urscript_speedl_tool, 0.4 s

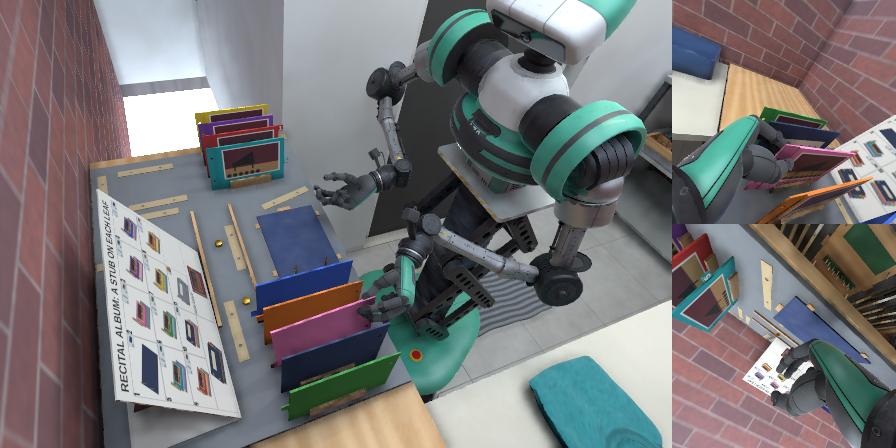R 46 717 777, -80 -49 -34, -45 87 -19, 26, tips 15 26 125, 24 67 126, 6 67 125, -10 40 66, -21 39 60. L 134 720 427, -83 42 -35, -39 1 92, 0, tips 15 -39 124, 25 -52 126, 6 -53 124, -10 -42 57, -22 -41 51. Base. Camera 868, 8 74 67, 99 -11 0

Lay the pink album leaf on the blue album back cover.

speedl(in_tool([0.000, 0.000, 0.000, 0.00, 0.00, 0.00]), a=5) # right
rq_move(187) # right
set_thumb([0.000, 0.000, 0.000]) # right
set_index([0.000, 0.000, 0.000]) # right
set_middle([0.000, 0.000, 0.000]) # right
set_ring([0.000, 0.000, 0.000]) # right
set_little([0.000, 0.000, 0.000]) # right
speedl(in_tool([0.113, -0.002, -0.053, 0.00, 0.00, 0.00]), a=5) # left
rq_move(255) # left
set_thumb([0.000, 0.000, 0.000]) # left
set_index([-0.002, 0.005, -0.001]) # left
set_middle([0.000, 0.000, 0.000]) # left
set_ring([0.001, -0.004, -0.001]) # left
set_little([0.000, 0.000, 0.000]) # left
set_base([0.000, 0.000, 0.000])
